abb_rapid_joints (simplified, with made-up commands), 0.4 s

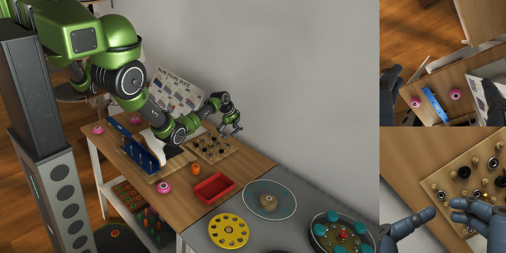R joints -6 29 68 -25 -66 -139, 696 -199 71, -2 1 -100, -85 52 2, 19, tips 0 -19 129, 12 18 131, -12 18 130. L joints 42 30 92 41 -107 121, 534 539 223, 0 -1 -100, 82 -57 0, 126, tips 0 75 145, 12 -74 147, -12 -74 147. Torso joints 660. Base. Camera -333 -908 960, 60 57 -56, 71 -71 3
T_ROB_R: MoveAbsJ [-5.8,29.1,67.9,-24.8,-66.3,-138.9], v10, fine, tool0;
T_ROB_R: g_MoveTo 19.4;
T_ROB_R: Set_thumb [0.0,-18.5,129.1];
T_ROB_R: Set_index [11.5,18.1,131.0];
T_ROB_R: Set_middle [-11.5,17.9,130.5];
T_ROB_L: MoveAbsJ [42.4,30.3,92.0,41.2,-106.7,120.7], v10, fine, tool0;
T_ROB_L: g_MoveTo 126.1;
T_ROB_L: Set_thumb [0.0,75.2,145.4];
T_ROB_L: Set_index [11.5,-74.1,146.5];
T_ROB_L: Set_middle [-11.5,-74.1,146.5];
Set_torso [659.6];
Set_base [0.0,0.0,0.0];

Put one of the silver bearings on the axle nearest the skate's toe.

T_ROB_R: MoveAbsJ [-2.9,27.3,64.9,-8.2,-53.1,-166.9], v200, fine, tool0;
T_ROB_R: g_MoveTo 19.7;
T_ROB_R: Set_thumb [0.0,-18.7,129.2];
T_ROB_R: Set_index [11.5,18.2,130.9];
T_ROB_R: Set_middle [-11.5,18.0,130.4];
T_ROB_L: MoveAbsJ [42.4,30.4,91.9,41.2,-106.7,120.7], v10, fine, tool0;
Set_base [0.2,0.0,0.0];
